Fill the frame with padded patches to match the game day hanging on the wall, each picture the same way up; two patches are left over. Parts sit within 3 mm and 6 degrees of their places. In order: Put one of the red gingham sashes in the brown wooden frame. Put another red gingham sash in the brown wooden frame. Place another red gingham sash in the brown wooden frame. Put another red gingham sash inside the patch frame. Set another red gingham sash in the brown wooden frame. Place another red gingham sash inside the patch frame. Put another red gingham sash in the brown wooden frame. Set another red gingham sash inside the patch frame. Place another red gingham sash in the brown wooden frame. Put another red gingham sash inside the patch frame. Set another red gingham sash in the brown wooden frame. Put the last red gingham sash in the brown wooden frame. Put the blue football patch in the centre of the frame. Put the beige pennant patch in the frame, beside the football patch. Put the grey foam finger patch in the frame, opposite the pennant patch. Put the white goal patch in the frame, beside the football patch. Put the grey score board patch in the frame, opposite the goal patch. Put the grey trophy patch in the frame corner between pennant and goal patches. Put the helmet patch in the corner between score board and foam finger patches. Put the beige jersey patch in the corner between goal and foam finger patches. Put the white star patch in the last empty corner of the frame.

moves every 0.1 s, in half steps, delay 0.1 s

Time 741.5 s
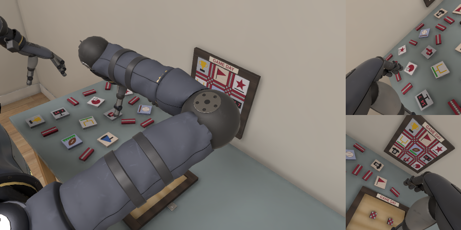C539 R481615404500600500578500563096t515488623i521606624m504606625r487607622l472604602e519565332 L398627455500600500422500437096t515512623i521394624m504394625r487393622l472396602e321630421

hold
R515492481 L512498501
R538480453 L529494501
R575458409 L555486503
R612440364 L581478505
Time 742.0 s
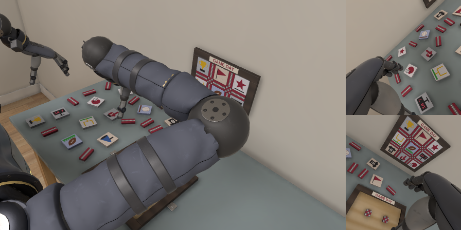C539 R486612398500600500578500563096t515488623i521606624m504606625r487607622l472604602e522565326 L402627455500600500422500438096t515512623i521394624m504394625r487393622l472396602e322628423

R633428336 L596474504
R637426329 L600476503
R635426331 L600476505
R634426335e466548305 L593478508
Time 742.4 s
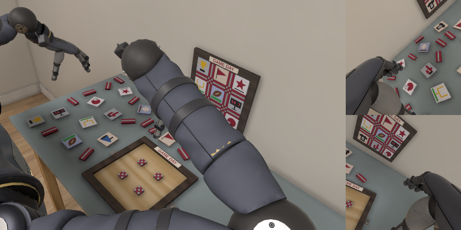C539 R513597364500600501578500563096t515488623i521606624m504606625r487607622l472604602e531568284 L422622456499600500422499438096t515512623i521394624m504394625r487393622l472396602e328609439

R625430345e454544341 L581482507
R597446379 L559486504
R562466422 L536490502
R529484466 L518498504
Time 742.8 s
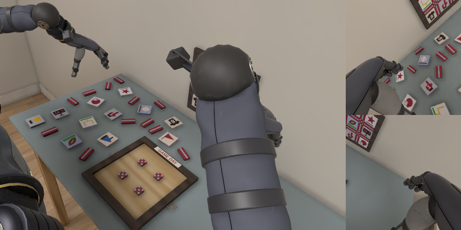C539 R536585334499600501578500563096t515488623i521606624m504606625r487607622l472604602e523577251 L437618457499600500422500438096t515512623i521394624m504394625r487393622l472396602e338586448

hold
hold
L498498500
hold
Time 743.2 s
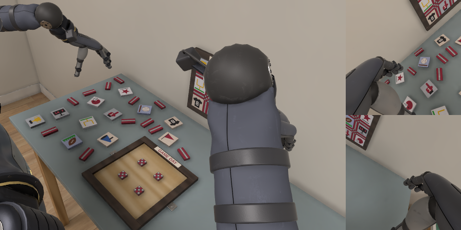C539 R538583332500600500578500563096t515488623i521606624m504606625r487607622l472604602e522578248 L439618458500600500422500437096t515512623i521394624m504394625r487393622l472396602e340584449

hold
L498500501
hold
L495500503500498500500
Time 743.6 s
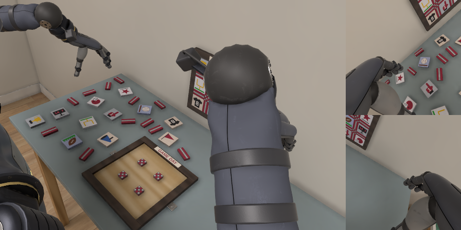C539 R538583332500600500578500563096t515488623i521606624m504606625r487607622l472604602e522578248 L438618458500600500422500437096t515512623i521394624m504394625r487393622l472396602e340584449

L493500504
L493500504500498500500
L492500506500496500500e495496495
L490498506e493496494
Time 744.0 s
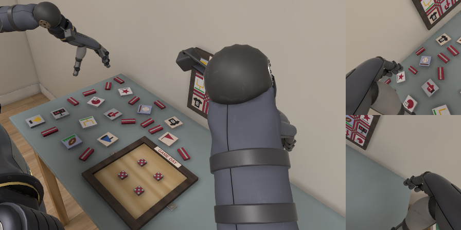C539 R538583332500600500578500563096t515488623i521606624m504606625r487607622l472604602e522578248 L437618459500600500423500436096t515512623i521394624m504394625r487393622l472396602e339585449

L490496506500496500500e495504497
L490500506500496500500e495506497
R500500500 L490502508500496500500e491506496
L490500506500496500500e491506496
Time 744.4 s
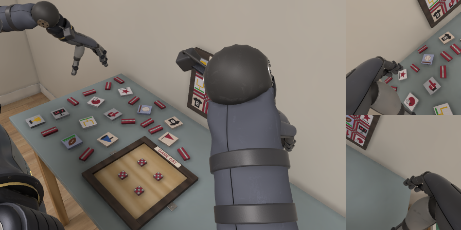C539 R538584332500600500578500563096t515488623i521606624m504606625r487607622l472604602e522578248 L435618460500600500425500434096t515512623i521394624m504394625r487393622l472396602e337586448

L488502505500496500500e491504494
L491502504499496498500e493508494
L493500504e491510496
L493502504498498500500e497508497
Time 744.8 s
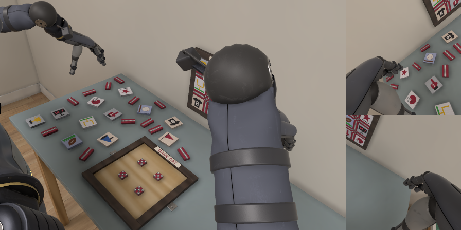C539 R538583332500600500578500563096t515488623i521606624m504606625r487607622l472604602e522578248 L433618461501600499427500432096t515512623i521394624m504394625r487393622l472396602e335587447

L493502503498498500500e499506498
L496504501498498500500e494510499
L498502500499498498500e500512502
Le501514502
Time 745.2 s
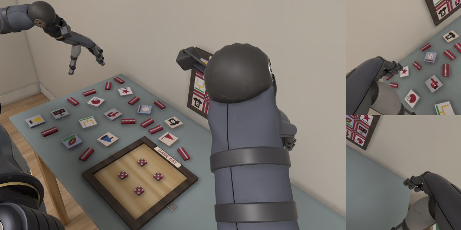C539 R538583332500600500578500563096t515488623i521606624m504606625r487607622l472604602e522578248 L432618462502600498428500431096t515512623i521394624m504394625r487393622l472396602e334589446

L500502498499500498500
L502504499e503510505
L505504497498502500500e500504498
Re499498498 L505502495498502500500e503504503
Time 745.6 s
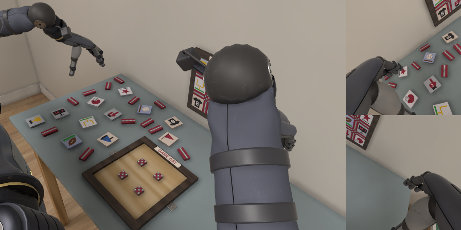C539 R538583332500600500578500563096t515488623i521606624m504606625r487607622l472604602e522578248 L432619461503600497428500431096t515512623i521394624m504394625r487393622l472396602e335593447

L508500494498502500500
Re498500500 L510500494500504500500e509506506
Re498500500 L509502496500504500500e501486502
Re498500500 L507498496e501488502
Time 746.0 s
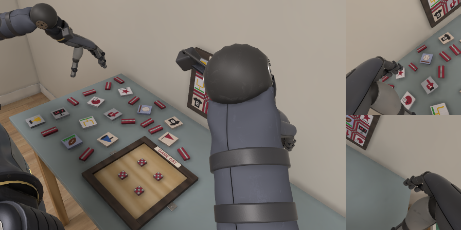C539 R538583332500600500578500563096t515488623i521606624m504606625r487607622l472604602e522578248 L434619460503600496426499433096t515512623i521394624m504394625r487393622l472396602e337596448

L508498492500504500500e508504508
Re498500500 L510498494502504500500e509500506
L509500496502504500500e509498506
Re498500500 L509496496502504500500e509496506
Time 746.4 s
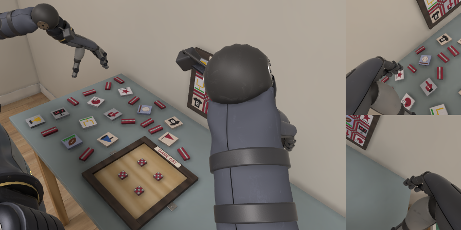C539 R538583332500600500578500563096t515488623i521606624m504606625r487607622l472604602e522578248 L436619459503600496425500434096t515512623i521394624m504394625r487393622l472396602e338594449

L507498496501504502500e509498506
L507494497e509496506
Re501504502 L505498497501502502500e507494504
L505498497e506494501
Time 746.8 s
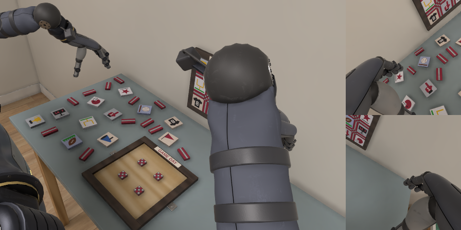C539 R538583332500600500578500563096t515488623i521606624m504606625r487607622l472604602e521577248 L438618458502600498423500436096t515512623i521394624m504394625r487393622l472396602e340594450

L505496497502502500500e506498501
L502498499501502502500e504496501
L502498499e504496501
L502498499502500500500e502496499
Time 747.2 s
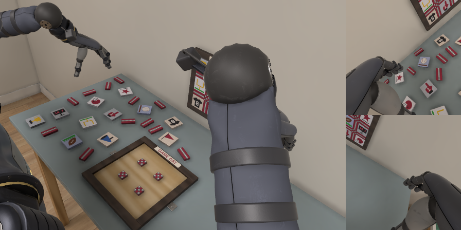C539 R538583332500600500578500563096t515488623i521606624m504606625r487607622l472604602e522578248 L438618458500600499422500437096t515512623i521394624m504394625r487393622l472396602e341593451

L500498498502500500500e502498499
L500498500e500498500
hold
hold
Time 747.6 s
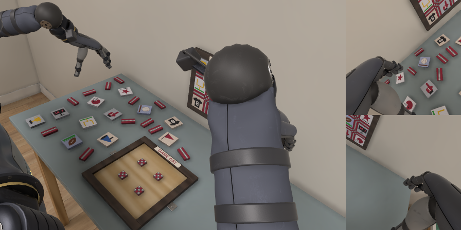C539 R538583332500600500578500563096t515488623i521606624m504606625r487607622l472604602e522578248 L439618458500600500422500437096t515512623i521394624m504394625r487393622l472396602e342592451

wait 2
Li501500500r500507501l500501501
Li502500500m501500500r500533498l502518507
Lm502500500r502562474l505549500
Li502500500r502556453l507563474
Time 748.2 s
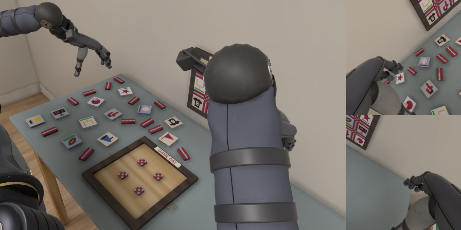C539 R538583332500600500578500563096t515488623i521606624m504606625r487607622l472604602e522578248 L439618458500600500422500437096t515512623i522395624m504394625r487415622l473406607e342592451

Lr503532451l505544454
Ll503517458
Lr500501490
Ll501500496
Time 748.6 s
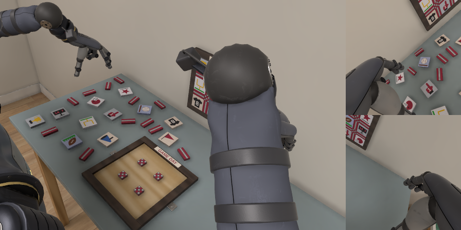C539 R538583332500600500578500563096t515488623i521606624m504606625r487607622l472604602e522578248 L439618458500600500422500437096t515512623i524395624m506394625r490461570l478461564e342592451

L504508499500496500500t500493501i500510501m500508500r500499496l500500498
L514522501500486500500t500488501i500515501m500512500
L528546503500474500500t500488501i500514500m500512500
L542570504500460500500t500487500i500511500m500512500
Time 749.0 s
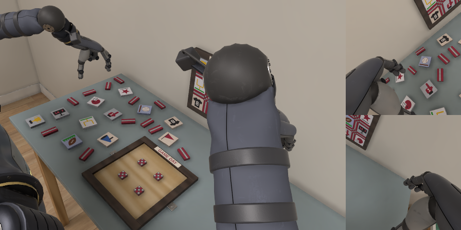C539 R538583332500600500578500563096t515488623i521606624m504606625r487607622l472604602e522578248 L440621458500600500427500432084t515503624i524407626m506403625r490460566l478461560e343592452

L552588506502448500500t500487500i500512500m500512500
L562602507502438500500t500487500i500513500m500512500e612526539
L567610506500434500500t500488500i500506500m500512500
L568610508500432500500t500496500i500505500m501505500
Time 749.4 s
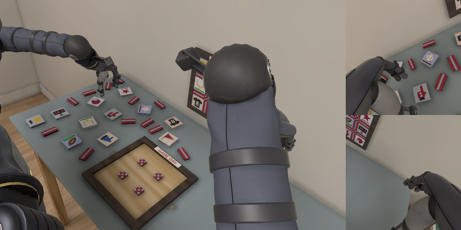C539 R538583332500600500578500563096t515488623i521606624m504606625r487607622l472604602e522578248 L452641459500600500459500409054t515488624i524421625m506417625r490460566l478461560e361596459

L562604507502436500500t500497500m501505500
L554592505502444500500t500497500m500503500
L543572502502456499500t500493499i500503499m500505499l501499499
L529550501500470498500t500499500i500501500m500501500l501500500
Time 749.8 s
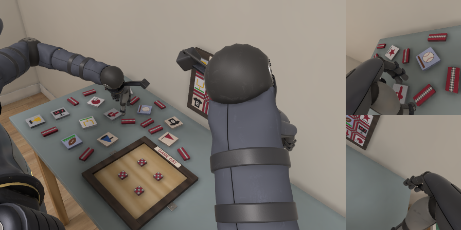C539 R538583332500600500578500563096t515488623i521606624m504606625r487607622l472604602e522578248 L465662460499600500502500400044t515483624i524424625m506424625r490460566l478461560e386607461

L516528502500482500500t500500501i500499500
L508512502500492500500t500502500
L502502500i500499500
hold
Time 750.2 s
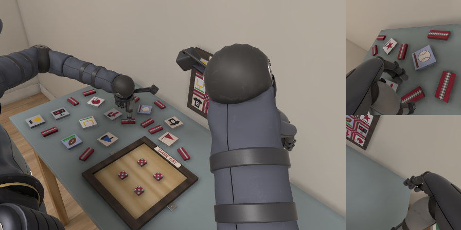C539 R538583332500600500578500563096t515488623i521606624m504606625r487607622l472604602e522578248 L468667461500600500514500401043t515482624i524424625m507424625r490460566l479461560e395612459

hold
L497494493
L497488487
L498488483500498500500e504492501
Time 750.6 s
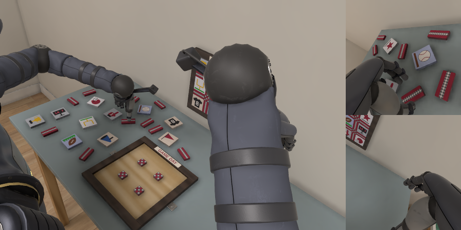C539 R538583332500600500578500563096t515488623i521606624m504606625r487607622l472604602e522578248 L468666460500600500513500401043t515482624i524424625m507424625r490460566l479461560e394612459

L497490485
L498494491
hold
hold
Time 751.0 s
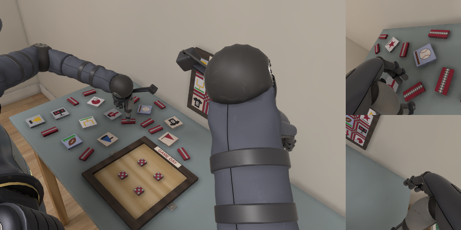C539 R538583332500600500578500563096t515488623i521606624m504606625r487607622l472604602e522578248 L467665457500600500514500401043t515482624i524424625m507424625r490460566l479461560e395611459

L500520502
L500540502
L500542500
L500530500
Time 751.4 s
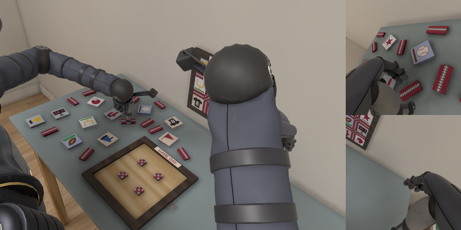C539 R538583332500600500578500563096t515488623i521606624m504606625r487607622l472604602e522578248 L467670457500600500514500401043t515482624i524424625m507424625r490460566l479461560e395613459

L500516500
L500508500
L500504500
L500506500
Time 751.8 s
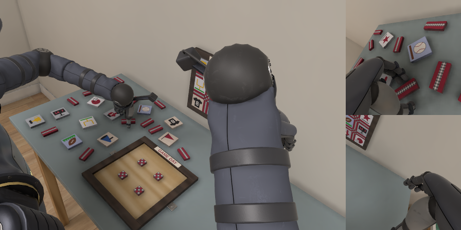C539 R538583332500600500578500563096t515488623i521606624m504606625r487607622l472604602e522578248 L467673457500600500514500401043t515482624i524424625m507424625r490460566l479461560e395615458

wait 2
L500504500
L500506500
L500510500
L500512500
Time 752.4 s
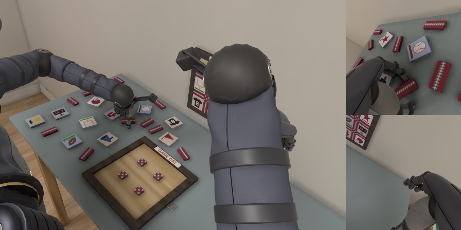C539 R538583332500600500578500563096t515488623i521606624m504606625r487607622l472604602e522578248 L467674457500600500514500401043t515482624i524424625m507425625r490460566l479461560e395615458

hold
Lt500499501
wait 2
L498504500t500495500i500505500m500505500
L498498500
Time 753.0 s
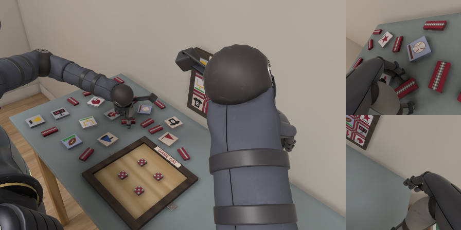C539 R538583331500600500578500563096t515488623i521606624m504606625r487607622l472604602e522578248 L468674457500600500514500401042t515481624i524424625m506424625r490460566l479461560e395615458

Lt500495500m500505500
Lt500495500i500505500m500505500
Lt500496500m500505500
Lt500496500i500504500m500505500
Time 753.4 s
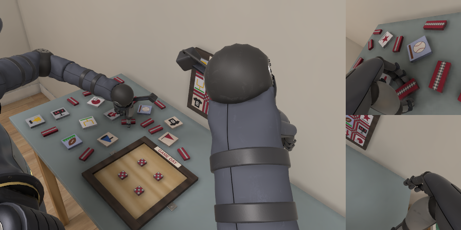C539 R538583332500600500578500563096t515488623i521606624m504606625r487607622l472604602e522578248 L467674457500600500514500401030t515476624i524431625m506431625r490460566l479461560e395615458

Lt500496500i500505500m500505500
Lt500495500m500505500
Lt500495500i500505500m500505500
Lt500498500i500501500m500501500
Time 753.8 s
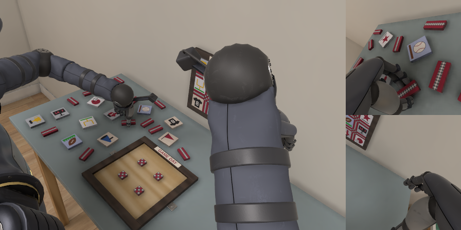C539 R538583332500600500578500563096t515488623i521606624m504606625r487607622l472604602e522578248 L467674457500600500514500401022t515472625i524435625m506436626r490460566l479461560e395615458

L500496500t501494498i499502499m500502498r500500498l500499498
L500482498500502500500r500500497l501500497
L502464492500506498500t501492498i499504499m500505499e499478506
L510454465501520496500i500505499r500500497l500500497
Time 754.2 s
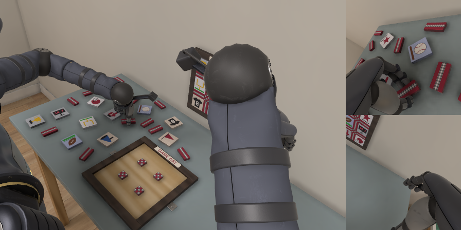C539 R538583332500600500578500563096t515488623i521606624m504606625r487607622l472604602e522578248 L468671457500600500513500401021t515471624i523435625m507436625r490460564l479461558e395615458

L518456432501540496500
L526470401499558494500r500500497l500499498
L532486384498568491500e513496499
L531500378496574489500e513500497
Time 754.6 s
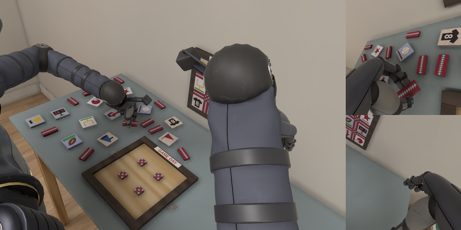C539 R538583332500600500578500563096t515488623i521606624m504606625r487607622l472604602e522578248 L471664444503600500487501401020t515472625i524436625m507437626r490460561l478461555e396611459

L533506380496574489500r500499499l500499499
L530512392494564492500
L523516411493554494500
L516522440495536495500
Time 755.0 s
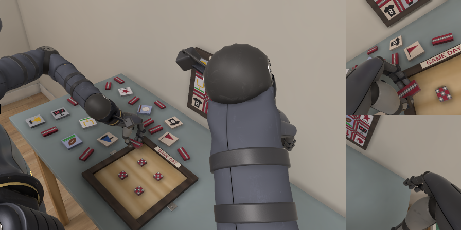C539 R538583332500600500578500563096t515488623i521606624m504606625r487607622l472604602e522578248 L478665417509599493436501423020t515472625i524436625m507437626r490459560l478459554e400613458

L508524467499520498500
L503516486498510500500
hold
hold
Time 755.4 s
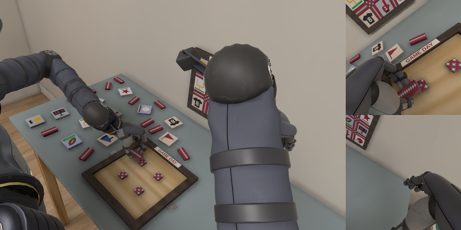C539 R538583332500600500578500563096t515488623i521606624m504606625r487607622l472604602e522578248 L480669410509599490425500434020t515472625i524436625m507437626r490459560l478459554e401616457

L492500508504496501500e500492502
L484502515508494502500
L487508511508496502500
L495512505
